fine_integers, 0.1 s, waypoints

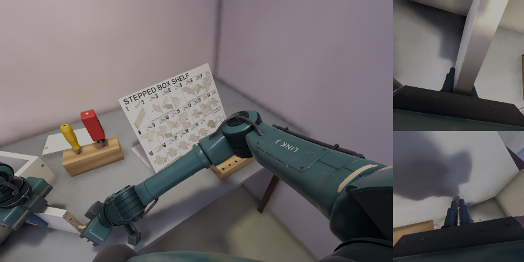R 403 173 36, 26 68 -69, -84 51 19, 6. L 468 278 54, -1 -2 -100, 85 -53 1, 18. Base. Head -22 42. Camera 107 -32 580, 69 -28 -67, -37 -93 0
40314,17337,3615,-11094,21882,7052,607,46770,27836,5389,27306,15181,-279,1778,0,0,0,-3823,7330

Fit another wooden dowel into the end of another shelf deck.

41121,18642,3597,-11067,21861,7044,0,46236,27006,5387,27271,15166,-768,0,1,1,2,-3798,7246
